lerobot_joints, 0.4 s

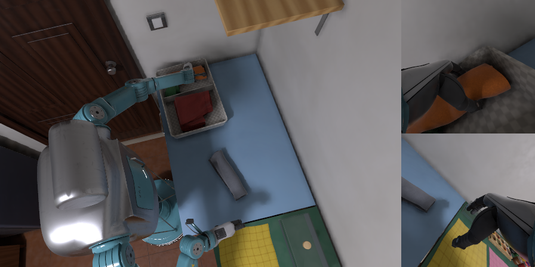R joints 10 63 -36 138 3 -66 67, 406 -262 963, 27 0 -96, 96 0 27, 80, tips 15 -1 124, 21 94 126, 4 94 125. L joints 41 42 -38 45 9 -63 104, 508 615 825, 18 10 -98, 0 -99 -11, 69, tips 15 -6 124, 21 -88 125, 5 -92 124. Torso joints 382. Base. Camera 363 -256 2044, 5 37 -93, 95 -32 -7
{"right_j1.pos": 9.5, "right_j2.pos": 62.6, "right_j3.pos": -36.4, "right_j4.pos": 137.9, "right_j5.pos": 3.0, "right_j6.pos": -66.0, "right_j7.pos": 67.1, "right_grip.pos": 84, "right_thumb_x.pos": 15.2, "right_thumb_y.pos": -1.3, "right_thumb_z.pos": 124.1, "right_index_x.pos": 21.1, "right_index_y.pos": 94.4, "right_index_z.pos": 125.5, "right_middle_x.pos": 4.3, "right_middle_y.pos": 94.0, "right_middle_z.pos": 124.9, "left_j1.pos": 41.0, "left_j2.pos": 41.9, "left_j3.pos": -38.1, "left_j4.pos": 45.5, "left_j5.pos": 9.1, "left_j6.pos": -62.8, "left_j7.pos": 104.1, "left_grip.pos": 72, "left_thumb_x.pos": 15.2, "left_thumb_y.pos": -5.8, "left_thumb_z.pos": 124.2, "left_index_x.pos": 21.0, "left_index_y.pos": -88.0, "left_index_z.pos": 125.4, "left_middle_x.pos": 4.6, "left_middle_y.pos": -91.8, "left_middle_z.pos": 123.5, "t1.pos": 381.7, "forward.pos": 0.0, "left.pos": 0.0, "turn_left.pos": 0.0}

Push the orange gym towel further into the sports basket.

{"right_j1.pos": 9.5, "right_j2.pos": 62.6, "right_j3.pos": -36.4, "right_j4.pos": 137.9, "right_j5.pos": 2.9, "right_j6.pos": -66.0, "right_j7.pos": 67.1, "right_grip.pos": 84, "right_thumb_x.pos": 15.3, "right_thumb_y.pos": -1.0, "right_thumb_z.pos": 124.1, "right_index_x.pos": 21.1, "right_index_y.pos": 94.4, "right_index_z.pos": 125.5, "right_middle_x.pos": 4.3, "right_middle_y.pos": 94.1, "right_middle_z.pos": 124.8, "left_j1.pos": 40.9, "left_j2.pos": 41.8, "left_j3.pos": -38.1, "left_j4.pos": 45.8, "left_j5.pos": 9.2, "left_j6.pos": -63.1, "left_j7.pos": 104.2, "left_grip.pos": 70, "left_thumb_x.pos": 15.2, "left_thumb_y.pos": -5.8, "left_thumb_z.pos": 124.0, "left_index_x.pos": 20.9, "left_index_y.pos": -87.3, "left_index_z.pos": 125.3, "left_middle_x.pos": 4.7, "left_middle_y.pos": -87.8, "left_middle_z.pos": 125.3, "t1.pos": 381.7, "forward.pos": 0.1, "left.pos": 0.0, "turn_left.pos": 0.0}
